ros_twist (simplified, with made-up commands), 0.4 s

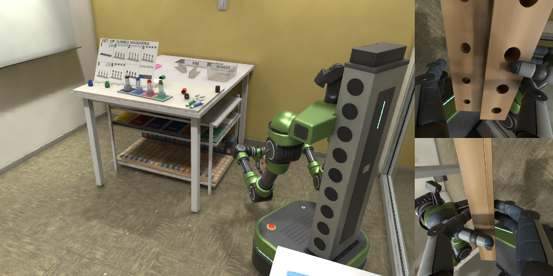R 484 -213 406, 27 74 -61, -24 -57 -79, 30, tips 0 -24 144, 12 23 146, -12 23 146. L 467 -173 377, -26 -64 -73, -27 -68 69, 126, tips 0 75 146, 12 -74 147, -12 -74 146. Base. Camera -673 1224 1437, 70 -55 -45, -61 -79 2

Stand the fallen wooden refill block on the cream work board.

right_twist: {linear: {x: 0.000, y: 0.000, z: 0.000}, angular: {x: 0.00, y: 0.00, z: 0.00}}
right_gripper: {position: 0.015}
right_thumb: {thumb_x: 0.000, thumb_y: 0.000, thumb_z: 0.000}
right_index: {index_x: 0.000, index_y: 0.000, index_z: 0.000}
right_middle: {middle_x: 0.000, middle_y: 0.000, middle_z: 0.000}
left_twist: {linear: {x: 0.000, y: 0.000, z: 0.000}, angular: {x: 0.00, y: 0.00, z: 0.00}}
left_gripper: {position: 0.114}
left_thumb: {thumb_x: 0.000, thumb_y: -0.014, thumb_z: 0.001}
left_index: {index_x: 0.000, index_y: 0.015, index_z: 0.001}
left_middle: {middle_x: 0.000, middle_y: 0.021, middle_z: 0.001}
cmd_vel: {linear: {x: 0.000, y: 0.000}, angular: {z: 0.000}}
